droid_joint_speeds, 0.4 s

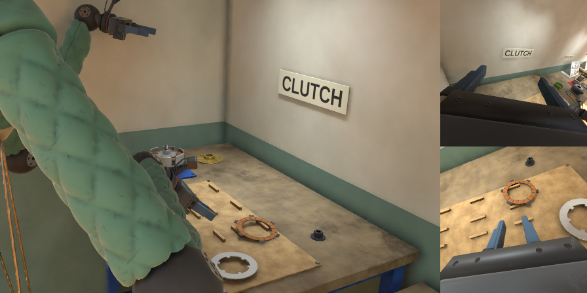R joints 19 45 -64 126 -15 -85 -94, 581 -182 895, 75 -18 -64, -25 -97 -2, 35. L joints 19 11 24 124 67 -85 151, 719 349 1299, 74 -65 -18, -66 -75 2, 110. Torso joints 884. Camera -54 -1024 1416, 59 74 -31, 79 -61 4

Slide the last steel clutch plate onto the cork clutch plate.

[-0.17, 0.40, 0.06, 0.08, 0.01, 0.23, 0.19, 0.68, 0.00, 0.00, 0.00, 0.00, 0.00, 0.00, 0.00, 0.00, 0.000]
